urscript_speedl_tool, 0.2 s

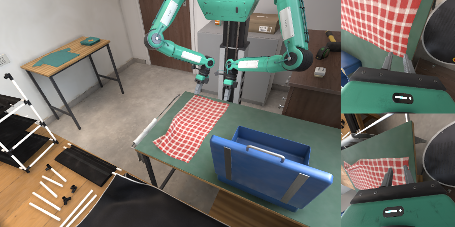R 86 816 1147, -38 88 -30, 46 46 76, 31. L 261 813 1044, -23 89 -39, 47 45 76, 31. Base. Camera 1610, -7 65 76, 99 11 0

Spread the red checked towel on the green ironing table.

speedl(in_tool([0.015, -0.048, -0.048, -0.35, -0.10, -0.03]), a=5) # right
rq_move(183) # right
speedl(in_tool([-0.002, -0.049, -0.045, -0.34, 0.00, 0.01]), a=5) # left
rq_move(184) # left
set_base([0.000, 0.000, 0.00])
